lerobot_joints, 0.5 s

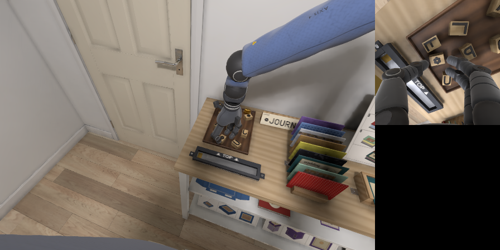R joints 116 2 -131 108 -45 14 -138, 656 99 42, 0 0 -100, 87 -49 0, 41, tips 0 -33 176, 15 31 178, -15 31 178. Torso joints 669. Base. Camera 129 32 664, 61 29 -73, 43 -90 0
{"j1.pos": 116.5, "j2.pos": 1.5, "j3.pos": -131.0, "j4.pos": 107.9, "j5.pos": -45.0, "j6.pos": 14.1, "j7.pos": -138.4, "grip.pos": 27, "thumb_x.pos": 0.0, "thumb_y.pos": -32.7, "thumb_z.pos": 176.2, "index_x.pos": 15.2, "index_y.pos": 31.1, "index_z.pos": 178.0, "middle_x.pos": -15.2, "middle_y.pos": 31.1, "middle_z.pos": 178.0, "t1.pos": 668.7, "forward.pos": 0.0, "left.pos": 0.0, "turn_left.pos": 0.0}

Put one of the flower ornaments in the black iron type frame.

{"j1.pos": 115.9, "j2.pos": 1.6, "j3.pos": -131.6, "j4.pos": 106.6, "j5.pos": -44.8, "j6.pos": 14.3, "j7.pos": -139.6, "grip.pos": 27, "thumb_x.pos": 0.0, "thumb_y.pos": -32.9, "thumb_z.pos": 176.3, "index_x.pos": 15.2, "index_y.pos": 31.7, "index_z.pos": 177.7, "middle_x.pos": -15.2, "middle_y.pos": 31.7, "middle_z.pos": 177.7, "t1.pos": 668.7, "forward.pos": 0.0, "left.pos": -0.1, "turn_left.pos": 0.0}
